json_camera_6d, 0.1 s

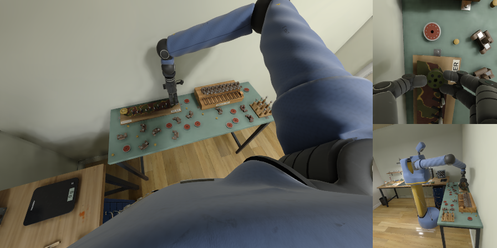R -98 -172 906, 0 54 84, 27 81 -52, 27, tips 0 -27 158, 15 25 160, -15 21 160. Base. Head -16 57. Camera 1530, 0 -54 -84
{"arm": {"position": [-0.098, -0.172, 0.906], "rotation": [0.962, -0.231, 0.143, 0.272, 0.809, -0.522], "gripper": 0.027, "thumb": [0.000, -0.027, 0.158], "index": [0.015, 0.025, 0.160], "middle": [-0.015, 0.021, 0.160]}, "base": [0.000, 0.000, 0.000], "head": [-0.278, 0.995]}

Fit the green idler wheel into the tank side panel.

{"arm": {"position": [-0.099, -0.168, 0.913], "rotation": [0.962, -0.231, 0.143, 0.271, 0.810, -0.520], "gripper": 0.012, "thumb": [0.000, -0.022, 0.157], "index": [0.015, 0.022, 0.159], "middle": [-0.015, 0.017, 0.158]}, "base": [0.000, 0.000, 0.000], "head": [-0.277, 0.994]}
